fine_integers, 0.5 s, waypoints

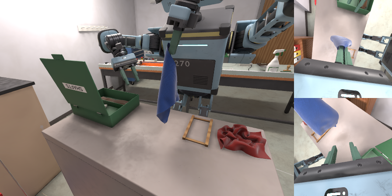R 464 -181 224, 26 57 -78, 84 -53 -11, 40. L 482 12 362, 0 -27 -96, -100 1 0, 2. Base. Camera 943 169 420, -78 -45 -44, -48 88 -5
46445,-18138,22447,-23362,-12250,-7279,3994,48211,1206,36215,20685,-20795,2891,193,0,0,0

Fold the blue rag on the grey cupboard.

46633,-19299,19425,-20230,-14941,-7809,3994,48057,1120,36776,20996,-21103,2299,205,1,-15,0
